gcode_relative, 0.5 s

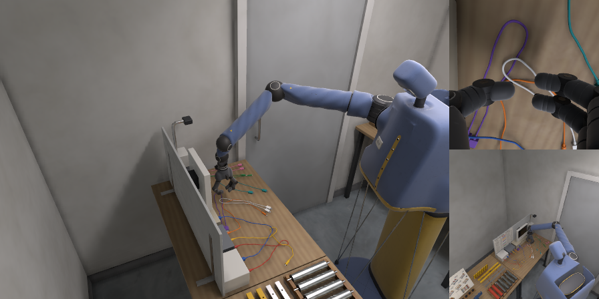R 901 -281 74, -4 1 -100, -89 -46 3, 22, tips 0 -23 159, 15 22 160, -15 21 160. Base. Camera 974 1208 1389, -4 -83 -56, -100 7 -3

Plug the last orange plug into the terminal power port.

G91 G1 X21.8 Y-51.0 Z-0.7 A0.7 B-1.0 C9.4 S22.6
